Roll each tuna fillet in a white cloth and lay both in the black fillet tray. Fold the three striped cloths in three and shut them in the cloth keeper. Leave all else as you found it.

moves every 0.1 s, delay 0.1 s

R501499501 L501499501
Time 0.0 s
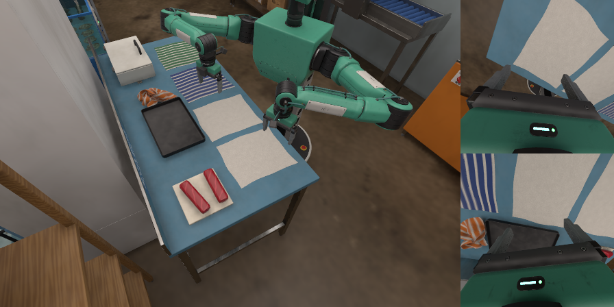C553 R476692499500600500577500436110e428650577 L548696423501600500422501563110e640652412

B500504496
L500499501 B500514486
B501528471
B502541458
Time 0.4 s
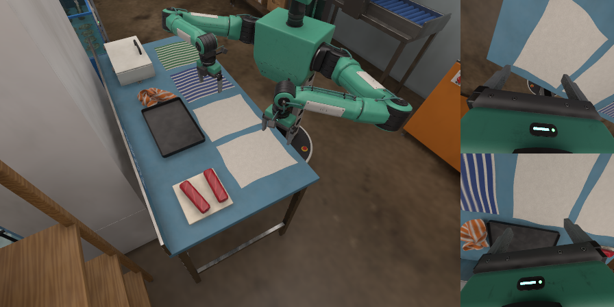C553 R477692500501600499575499434110e430649579 L547696422501600499424501565110e639652410

R503499498 B502551449
B503558442
B504561436
B504560437
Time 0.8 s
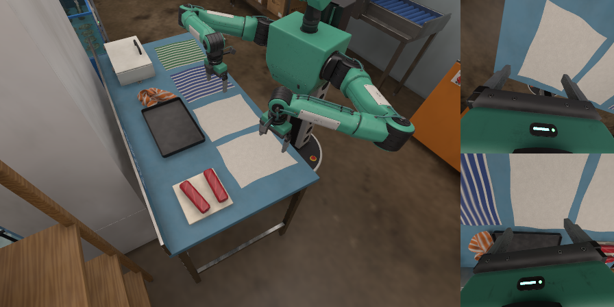C553 R485692502500600500563500422110e449650587 L542696413501600500436501577110e631652389

B503557441
B503551448
B502541458
B501529470
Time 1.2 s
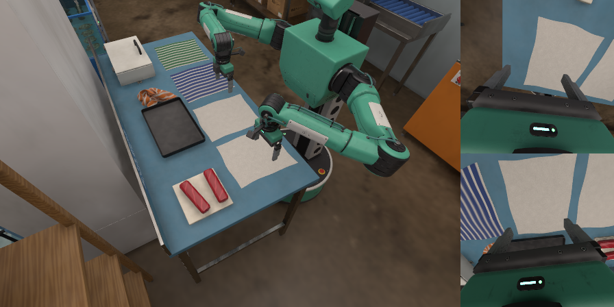C553 R493692502500600500549500413110e473650593 L534696406501600500450501586110e617652366

B500514485
hold
hold
hold
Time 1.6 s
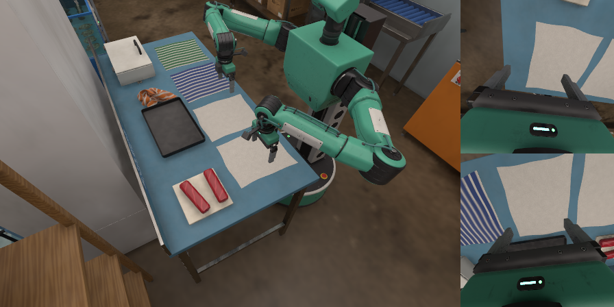C553 R495692503500600500546500411110e481650595 L531696405501600499453501588110e611652359

hold
hold
hold
hold
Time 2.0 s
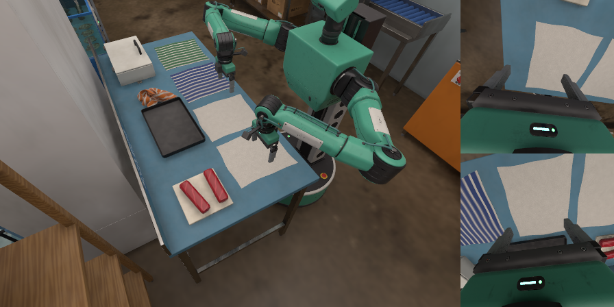C553 R495692503500600500546500411110e480650594 L531696405501600500453501588110e612652359

L500499501500500500497
L498501500500502500500
L496502499500505500500
L493503498500508500500
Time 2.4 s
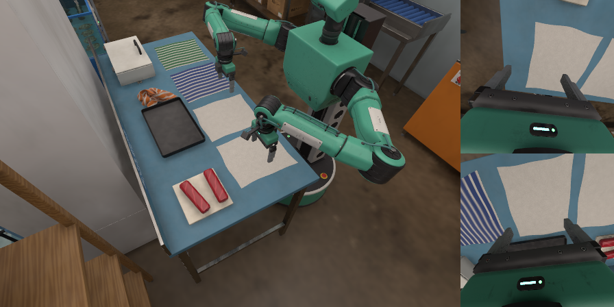C553 R495692503500600500546500411110e480650594 L531697405501600500455501589107e611652359

L491504497500509500496
L490506497500510500500
L489506497500511501500
L487507496500513501500
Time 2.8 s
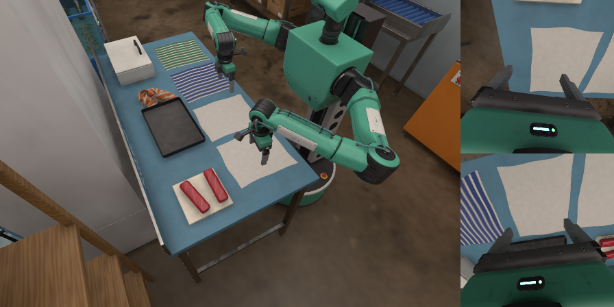C553 R495692503500600500546500411110e480650594 L526699403501600500468501595103e608654360

L486507495500514500495
L485508495500515500500
L484509495500516501500
L483509495499517501500
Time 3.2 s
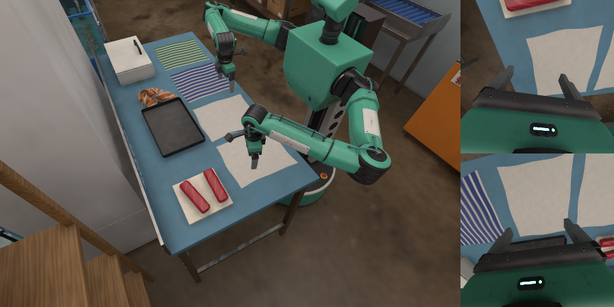C553 R495692503500600500546500411110e480650594 L520703401501600500490500599098e604656361

L482509494499517500495e484502505
L482509494500517500500e485501505
L482510494500518501500
L481510494500519501500
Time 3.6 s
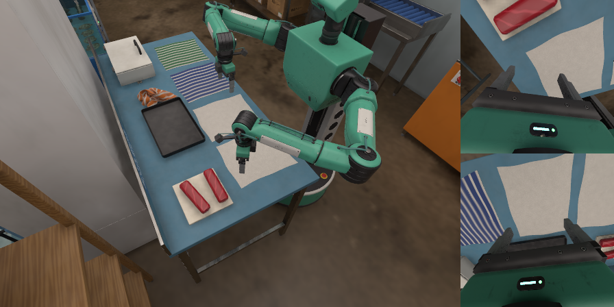C553 R495692503500600500546500411110e480650594 L512707398501600500516500599093e598657363

L481510494500518501495
L481510495500518500500
L482510494500518500500
L482510494500518501500
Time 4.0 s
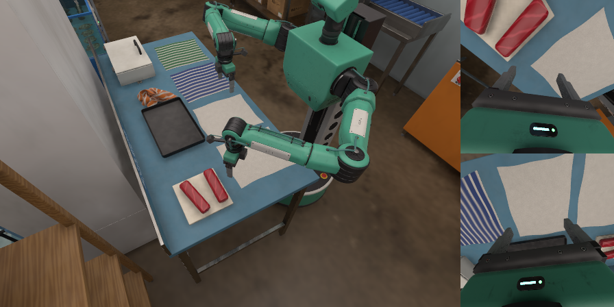C553 R495692503500600500546500411110e480650594 L503712396501600500542500591088e592660365

L482510494499518501496
L483509495499517501500
L483509495500516501500
L484508494500515501500e484503508
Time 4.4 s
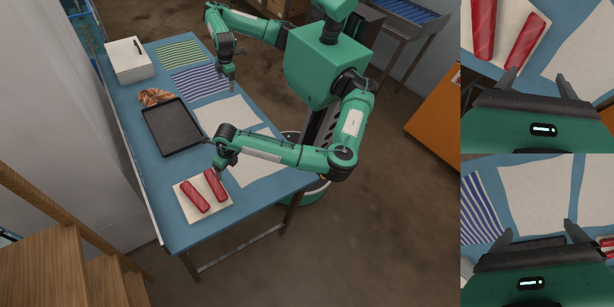C553 R495692503500600500546500411110e480650594 L495717393500600500565500576084e586663368

L486508495500515500495e486501508
L487507496500514500500
L488506496500512501500
L489505496499511501500
